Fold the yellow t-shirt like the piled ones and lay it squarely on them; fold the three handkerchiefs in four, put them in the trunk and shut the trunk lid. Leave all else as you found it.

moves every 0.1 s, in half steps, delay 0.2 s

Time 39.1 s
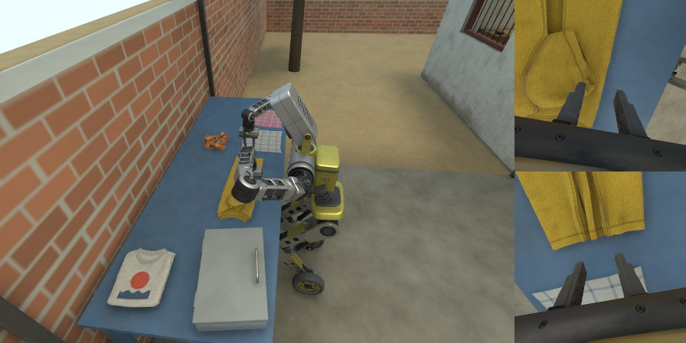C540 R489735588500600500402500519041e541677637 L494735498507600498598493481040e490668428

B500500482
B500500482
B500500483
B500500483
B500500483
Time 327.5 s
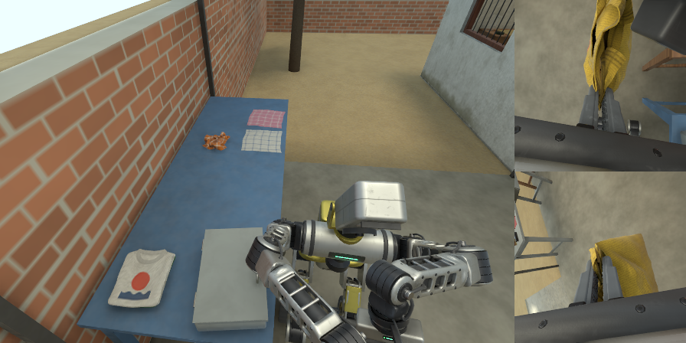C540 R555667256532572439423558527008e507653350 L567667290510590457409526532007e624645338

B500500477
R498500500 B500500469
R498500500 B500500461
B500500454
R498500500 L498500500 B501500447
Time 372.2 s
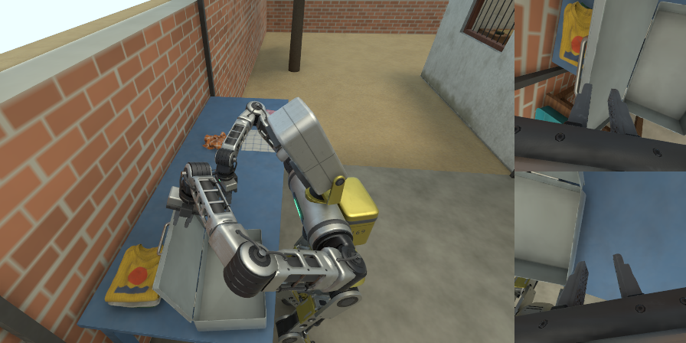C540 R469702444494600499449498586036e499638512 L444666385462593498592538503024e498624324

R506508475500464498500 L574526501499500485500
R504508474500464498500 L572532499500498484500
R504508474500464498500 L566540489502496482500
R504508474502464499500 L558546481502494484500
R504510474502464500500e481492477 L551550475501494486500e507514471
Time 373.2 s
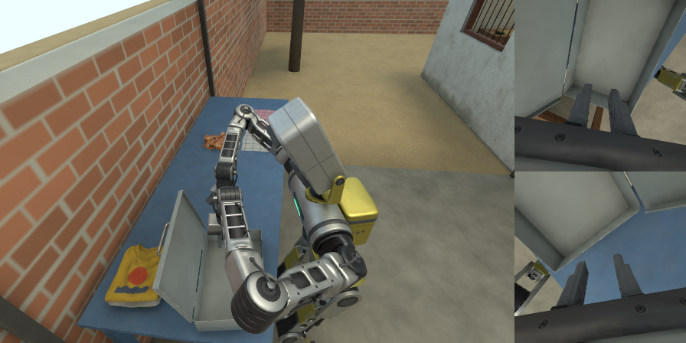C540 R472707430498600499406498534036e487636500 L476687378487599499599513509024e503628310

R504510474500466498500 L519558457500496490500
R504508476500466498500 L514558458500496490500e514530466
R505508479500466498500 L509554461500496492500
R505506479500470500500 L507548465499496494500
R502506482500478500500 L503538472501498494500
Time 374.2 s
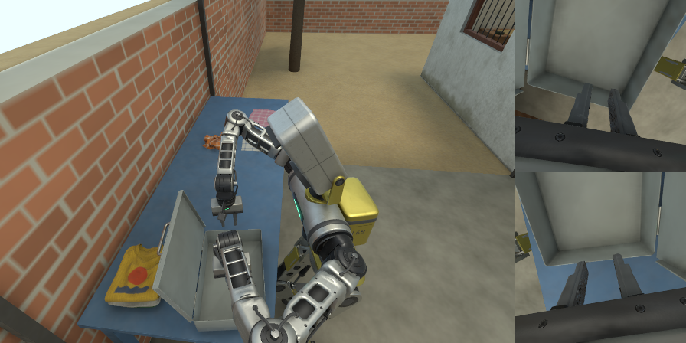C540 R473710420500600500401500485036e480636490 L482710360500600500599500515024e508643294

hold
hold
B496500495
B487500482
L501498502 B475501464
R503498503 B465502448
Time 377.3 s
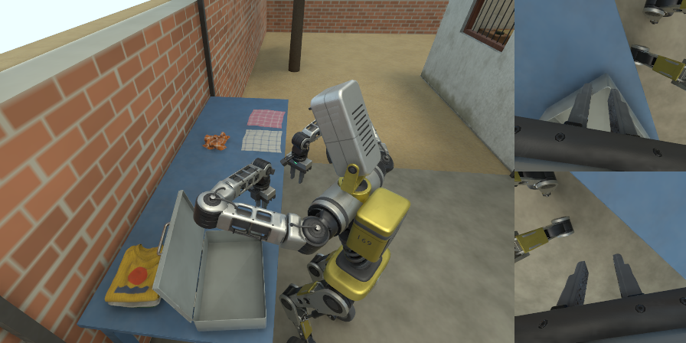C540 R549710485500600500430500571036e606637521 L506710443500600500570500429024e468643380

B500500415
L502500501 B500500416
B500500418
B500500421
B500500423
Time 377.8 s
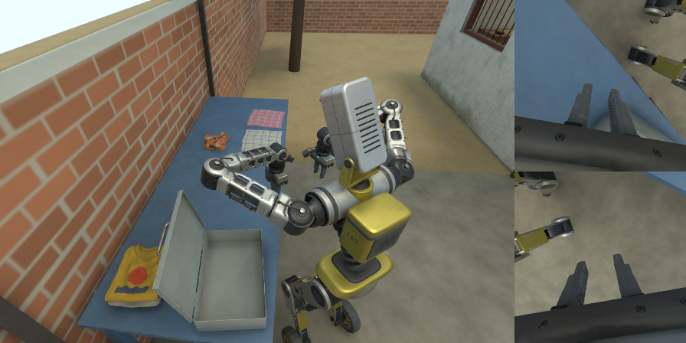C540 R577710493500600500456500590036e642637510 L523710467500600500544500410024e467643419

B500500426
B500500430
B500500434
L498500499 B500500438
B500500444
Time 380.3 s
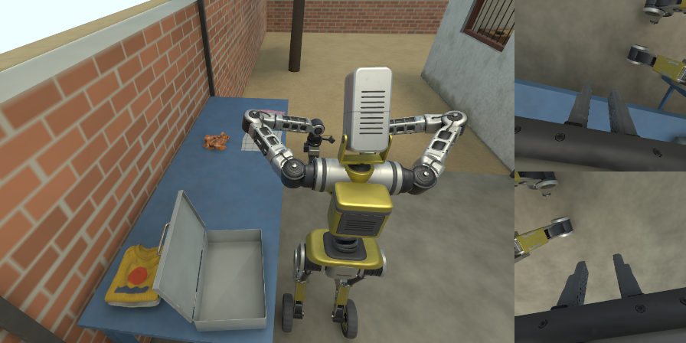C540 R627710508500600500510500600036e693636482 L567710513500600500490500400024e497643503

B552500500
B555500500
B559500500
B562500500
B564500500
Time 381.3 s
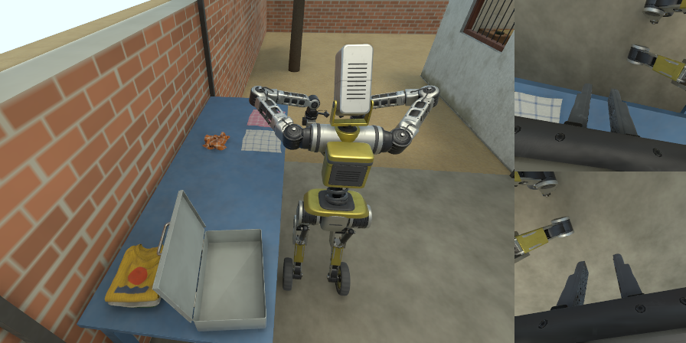C540 R634710571500600500510500600036e699636544 L574710577500600500490500401024e503643565

B574500500
B575500500
B575500499
B576500499
B576500500
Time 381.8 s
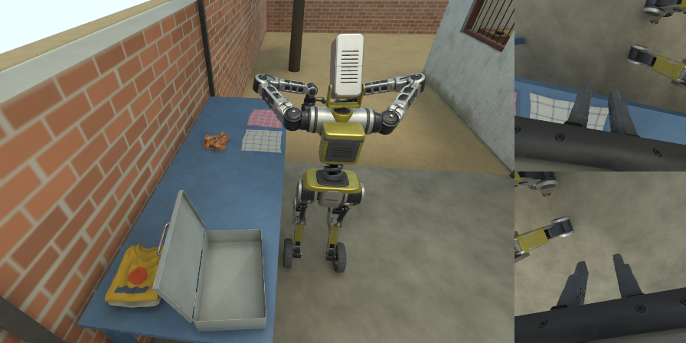C540 R637710611500600500510500599036e703637584 L578710617500600500490500401024e507643604

B575500500
B574500500
B573500500
B572500500
B571500499
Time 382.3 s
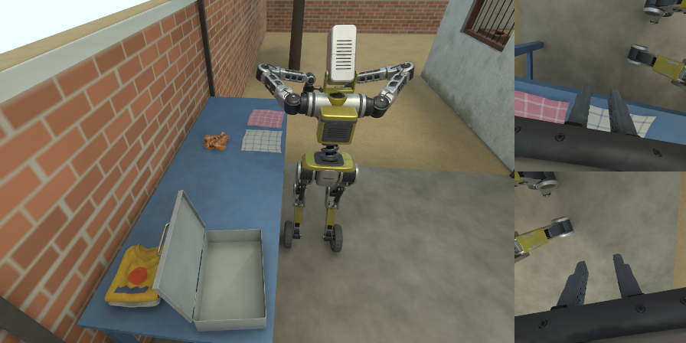C540 R642710652500600500510500599036e707637624 L582710658500600500490500401024e511643645

B569500499
B567500500
B565500500
B562500500
B559500500
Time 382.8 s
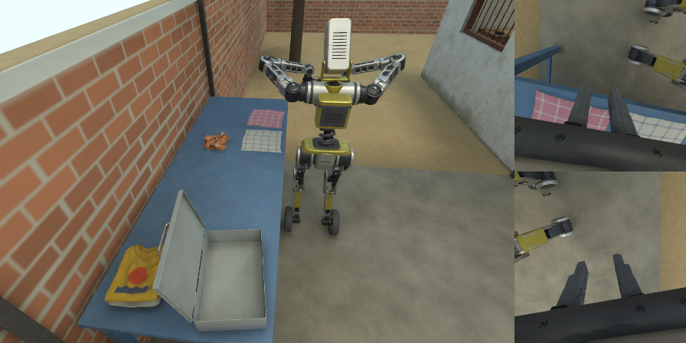C540 R645710689500600500510500599036e711637662 L586710695500600500490500401024e515643683

B556500500
B553500500
B549500500
B545500500
B542500499
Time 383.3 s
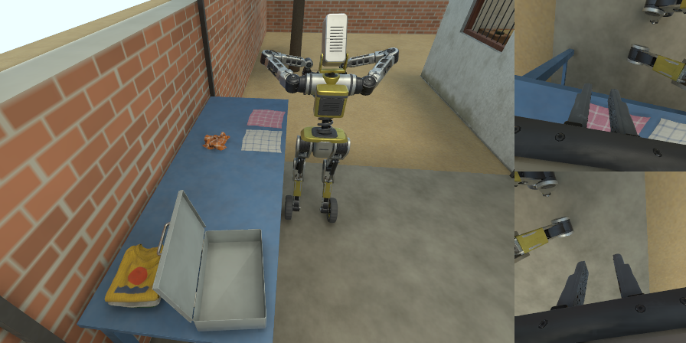C540 R648710720500600500510500599036e714637693 L589710726500600500490500401024e518643715

B538500499
B534500500
B530500500
B525500500
B521500500
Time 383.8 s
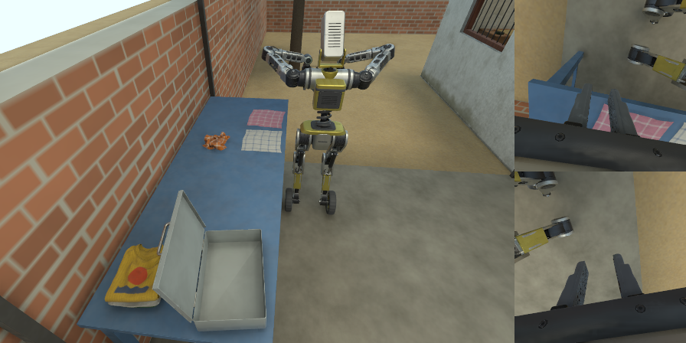C540 R651710741500600500510500599036e716637715 L591710747500600500490500401024e520643737

B516500500
B512500500
B507500500
hold
B500500503
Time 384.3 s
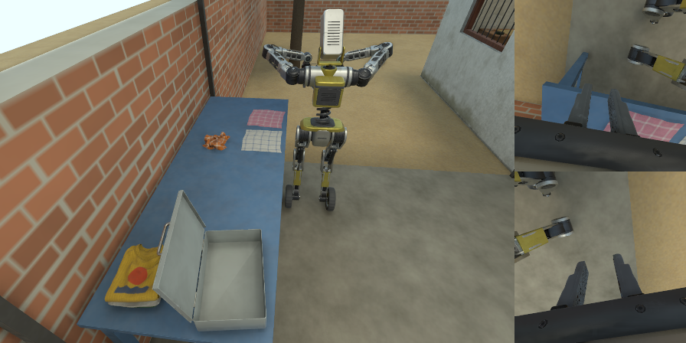C540 R652710750500600500510500599036e717637726 L592710756500600500490500401024e521643747

B500500508
B500500514
B500500519
B500500525
R498500500 L498500500 B500500530
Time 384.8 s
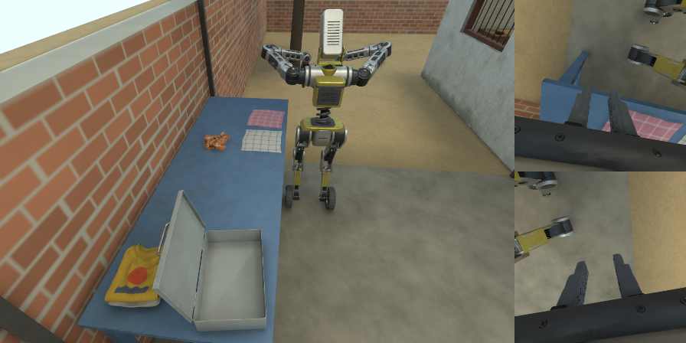C540 R649710751500600500507500600036e716637729 L589710756500600500493500400024e520643746

B500500535
B500500540
B500500545
B500500550
L500500500498498500500 B500500554
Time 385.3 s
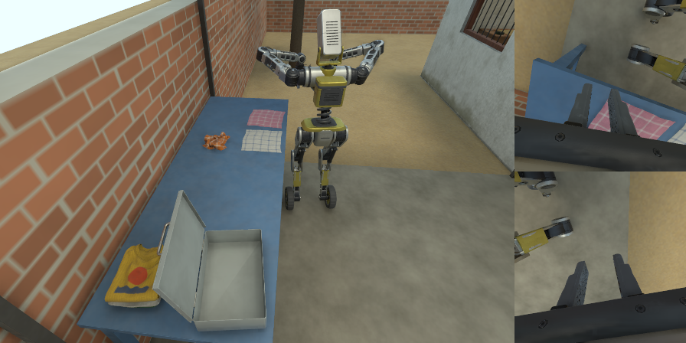C540 R638710755500600500495500600036e708636741 L578710752500600500505500400024e511643734

B500500558
B500500562
B500500566
R498500499 L498500499 B500500569
B500500572
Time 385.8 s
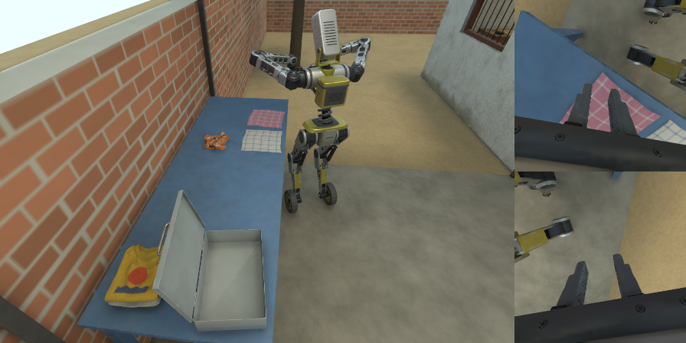C540 R619710759500600500473500596036e691636759 L561710742500600499528499404024e500643711

B500500575
B500500578
B500500581
B500500583
B500500584
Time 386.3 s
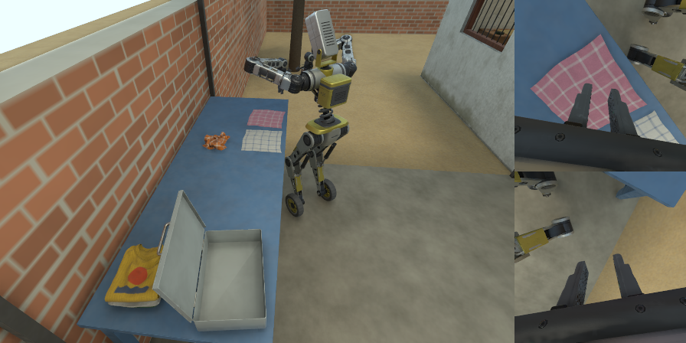C540 R593710757500600500447500585036e663636777 L542710725500600500553499415024e492643678

B500500584
B500500585
B500500587
B500500587
B500500586
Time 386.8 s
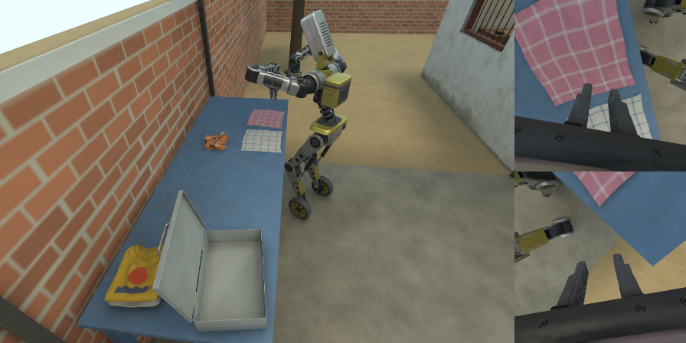C540 R567710746500600500423500564036e627636787 L528710700500600500577499436024e495643640

B500500586
B500500585
B500500584
B500500582
B500500581
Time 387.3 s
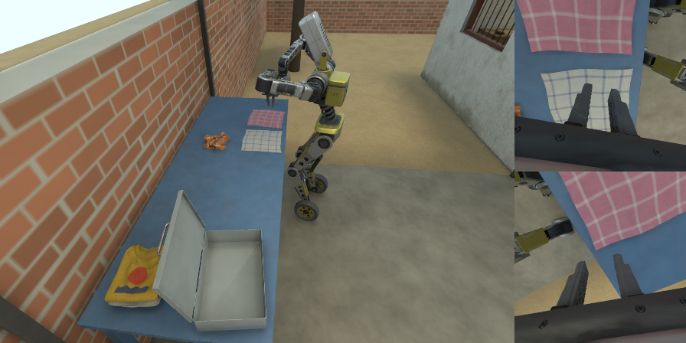C540 R544710727500600500407500536036e588636785 L523710671501600500594499465024e510643604

B500500578
B500500576
B500500573
B500500570
B500500566
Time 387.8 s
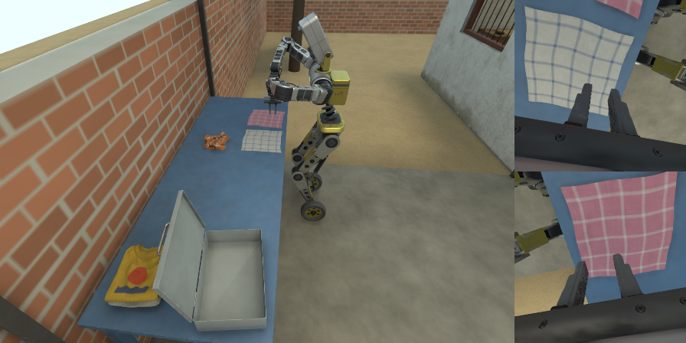C540 R530710704500600500400500507036e554636772 L526710644501600500600499494024e534643576

B500500562
B499500558
B499500555
B500500550
B501500545
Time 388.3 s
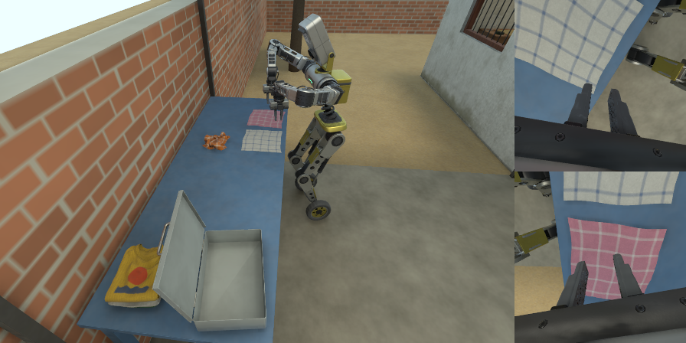C540 R524710683500600500401500483036e531636755 L535710624501600500598499517024e559643560

R499500502 L499500502 B500500540
B500500536
B500500531
B500500525
B500500520
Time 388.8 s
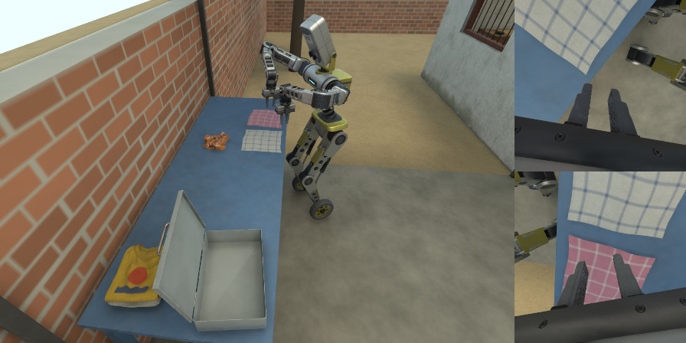C540 R523710669500600500405500468036e518636740 L543710613500600500595500533024e578643552

B500500514
R499500502 L499500502 B500500509
hold
hold
hold
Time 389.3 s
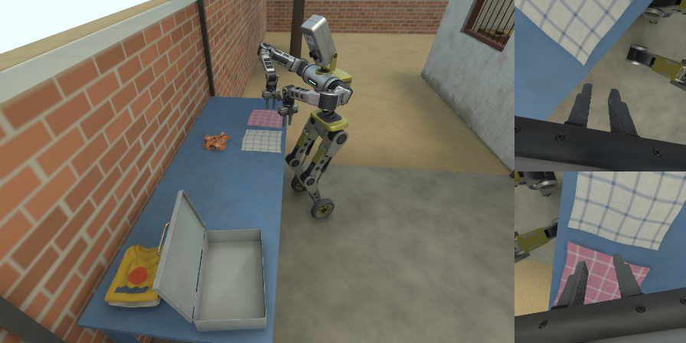C540 R523710664500600500407500463036e513637734 L546710609500600500592499538024e586643550

hold
B501500499
B510500495
B524500487
B536499480
B537499480
B527500485
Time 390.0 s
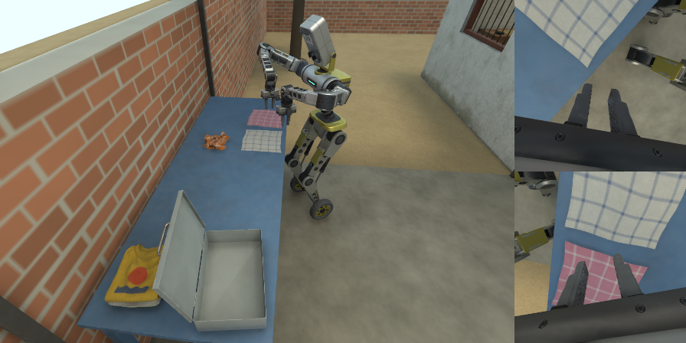C540 R519710665499600500407499464036e510637734 L541710609500600500593500536024e580643549

B511500494
hold
hold
hold
hold
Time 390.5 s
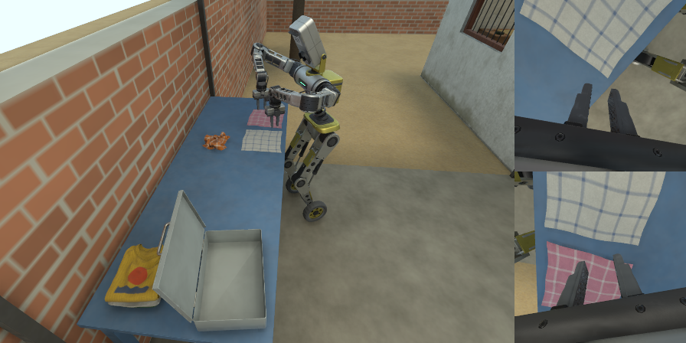C540 R508710664500600500405500468036e502637734 L527710608501600500595499532024e564643547

hold
R498504495500506500491 L501504498500496500503
R493508486499514502500 L501508498498492499500
R488514477497520503500 L503514497499488497500
R484516471497526503500 L503516497497486497500
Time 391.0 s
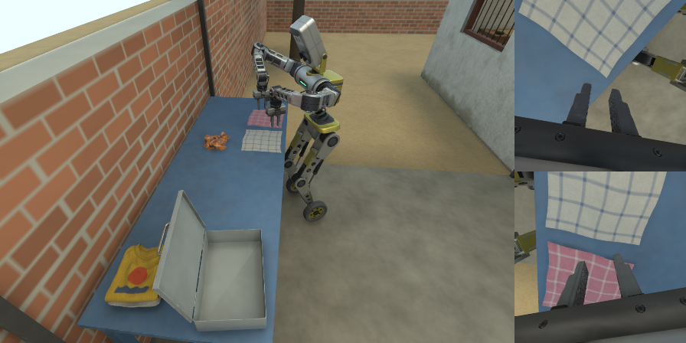C540 R508710664500600500405500470032e503637734 L528710608501600500594499533027e564643547

R481520468497532503500 L504520495497482497500
R480522465497536503500 L504522495497480497500
R479522463496536505500 L504522495497480497500
R480522461496536505500 L504522495497480497500
R479522463496538505500 L504522495498478495500
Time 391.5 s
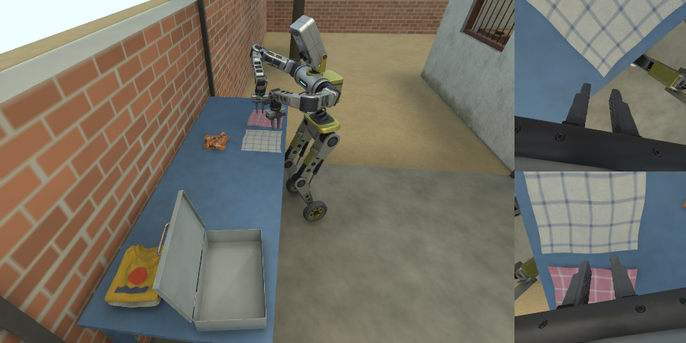C540 R504715656497600497400497496027e500638726 L529715607504600498588498547027e563645547

R479522463496538505500e495502463 L504522495498478495500
R481522463496536505500e496502459 L506522496497480497500
R479522463496536505500 L507522494497480497500
R479522463497536503500 L506522496497480497500
R479522463497536503500 L504522495497480497500
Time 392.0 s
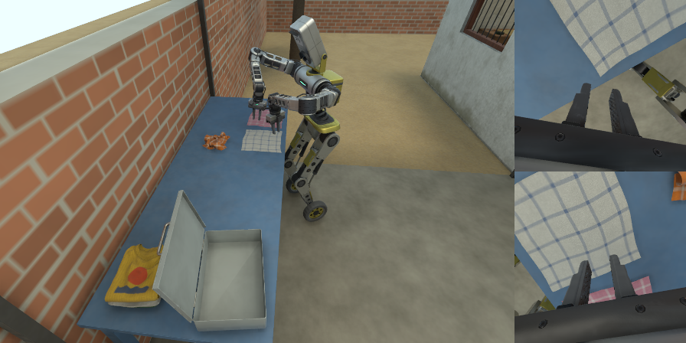C540 R498721646492600496405493530027e498640715 L530721605508600497577496563027e561647548

R480522465496536505500 L504522495497480497500
R480522465496536505500 L504522495499480497500
R480522465496536505500 L504522495499480497500e497504503
R479520463496536505500 L504522495497480497500
R479522463496536505500 L506522496497480497500
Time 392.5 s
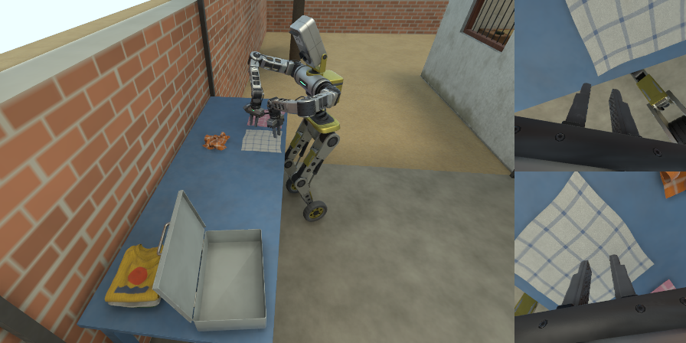C540 R493727636487599496421492561027e497643704 L531727604512599496564495577027e560650548

R479522463496536505500 L506522496498478495500
R481522463496536505500 L504522495498478495500
R480522465494536504500 L504522495497480497500
R480522465495536502500 L506522496497480497500
R480522465497538503500 L506522496497480497500
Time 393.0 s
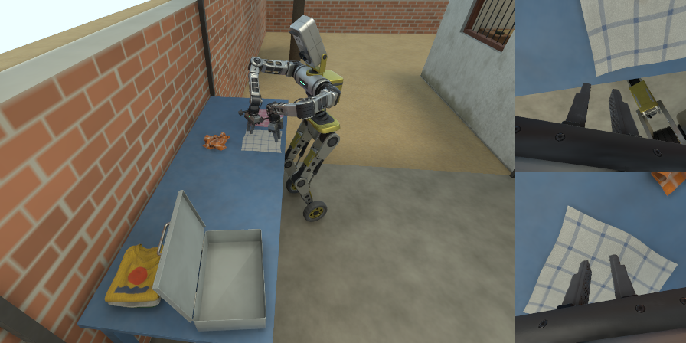C540 R487733626482598498446492584027e498648693 L533733603517599497547495588027e559653548

R481522463496538505500 L504522495497480497500
R480522465496536505500 L504522495497480497500
R480522465496536505500 L503522497497480497500
R480520465496536505500 L503520497497480497500
R482518466496532505500 L504520495497480497500
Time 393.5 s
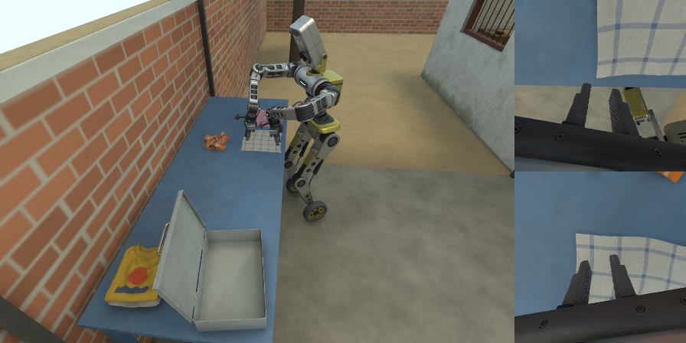C540 R482739617479598501479494598027e501656681 L534739602521598498530496595027e559656548

R484518471498528504500 L504518495499484497500
R488514477498522504500 L503514497499488497500
R492510483497516501500 L503510499499490497500
R495506491497510501500
hold
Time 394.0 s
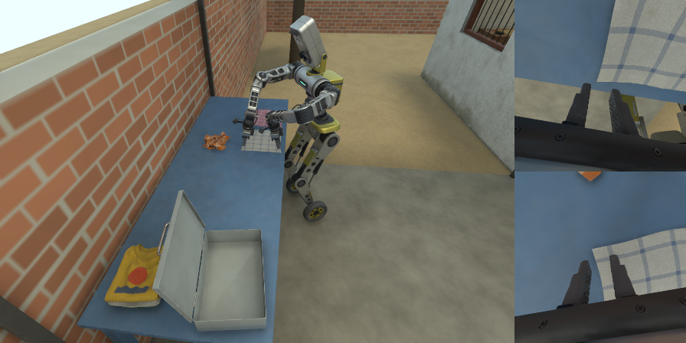C540 R478744608477597505507497600027e507663671 L535744601524597499514497599027e559659548

hold
L500500500
R500504500 L500504500
R500524500 L500526500e494510504
R500546500e506540496 L500546500e488518508
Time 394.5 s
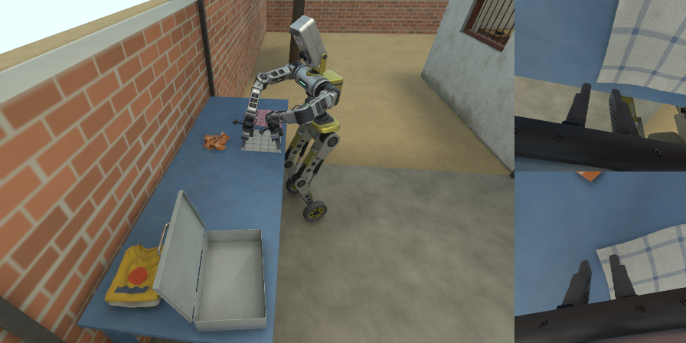C540 R477745607476597505512498599027e508665669 L535745601524597500511497599027e559660548

R500544500 L500542500
R500528500 L500528500
R498516499 L500518500
R500512500 L500512500
R500506500 L500506500
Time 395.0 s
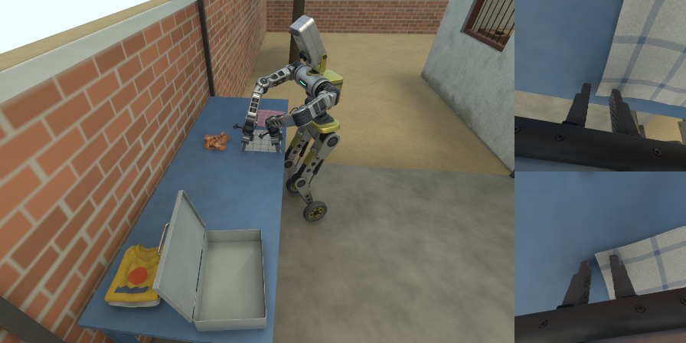C540 R477753607476597505512498599027e509672668 L535753601524597500512497599027e557663549

hold
hold
R500502500500500500473 L500502500500500500473
hold
hold
hold
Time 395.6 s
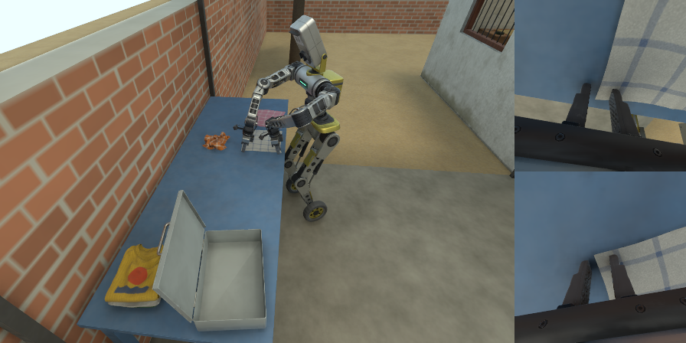C540 R477754607476597505512498599013e510673668 L535755601524597500511497599027e556664549

hold
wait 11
L501498498
L500492500500498500500
L497490501497492501500
L494490504494486499500
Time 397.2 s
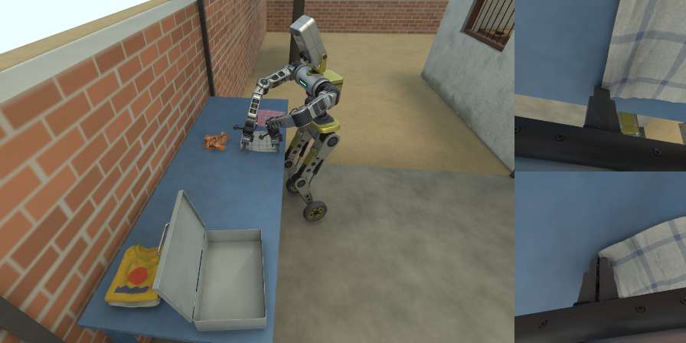C540 R477754607476597505512498599002e510673668 L535754601524597500511497599000e556664549

hold
hold
hold
L500500500500500500533
L500502500
L500506500
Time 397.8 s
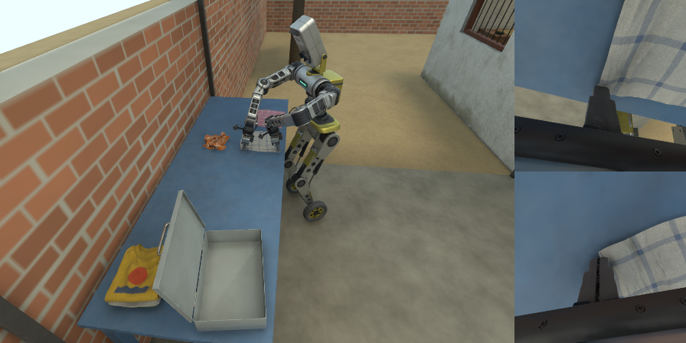C540 R477754607476597505512498599002e510673668 L534752601524597499505500600000e556663550

L500508500
L500510500
L500510500
L500508500
hold
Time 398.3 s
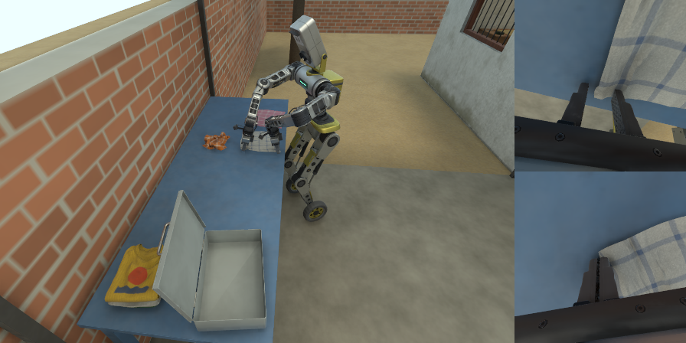C540 R477754607476597505512498599002e510673668 L534754601524597499505500600033e555664550

hold
L500504500500500500467
L501504503
L501504503
L503504503
L502504505
